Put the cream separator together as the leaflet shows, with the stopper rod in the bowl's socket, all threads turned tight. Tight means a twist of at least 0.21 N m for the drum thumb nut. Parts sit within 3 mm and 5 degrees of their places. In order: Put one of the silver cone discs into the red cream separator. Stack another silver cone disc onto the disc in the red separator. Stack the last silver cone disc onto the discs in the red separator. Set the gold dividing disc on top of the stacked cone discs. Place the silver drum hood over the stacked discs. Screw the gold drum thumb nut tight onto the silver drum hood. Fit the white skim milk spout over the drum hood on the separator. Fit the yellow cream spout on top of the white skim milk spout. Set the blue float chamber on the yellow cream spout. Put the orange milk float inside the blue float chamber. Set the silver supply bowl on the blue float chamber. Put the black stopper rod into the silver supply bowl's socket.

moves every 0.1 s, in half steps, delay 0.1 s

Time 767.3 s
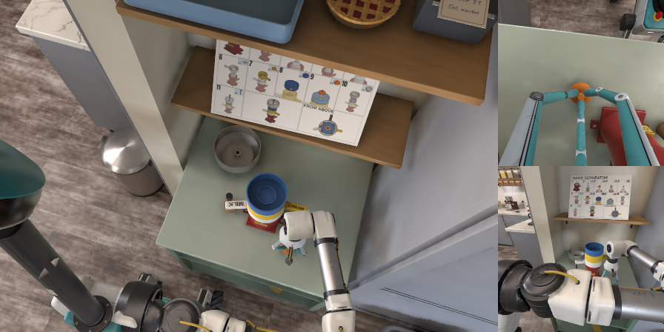C569 R534863319500600500425500566012t500488699i510506699m489507699e552781231

R498492499
R497474498t500509497m513492495
R498450496500494500500i488493495
R499416494500482500500
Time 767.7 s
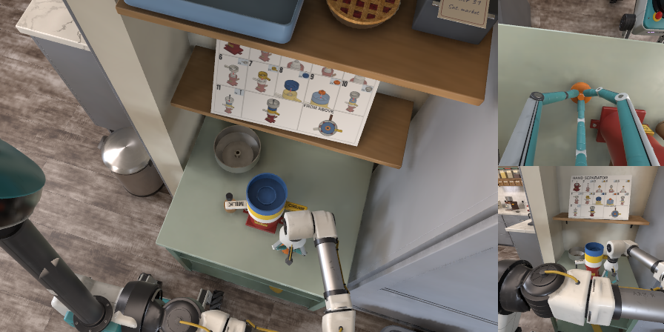C569 R534861319500600500425500566011t500489699i510506699m489507699e552781231

R499388494500468500500t500510497i487493495m514492494
R497368493500454500500
R497360493498440499500t500511496i486492494m516491493
R498356499498430499500t500512495i484490493m517489492
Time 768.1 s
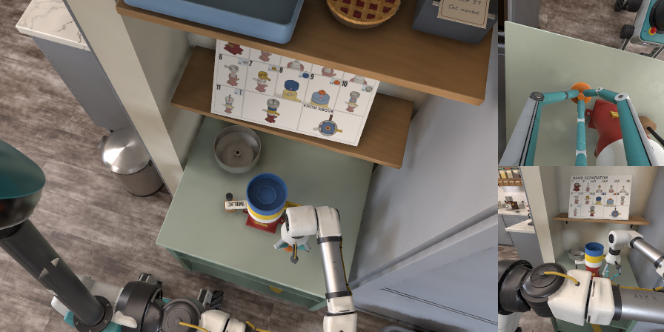C569 R535845318500600500415499553011t500489699i509506699m489506699e551780230

R498356503498422499500
R491358511500418500500t500512496
R486370517500422500500m517490493
R484404516500440500500
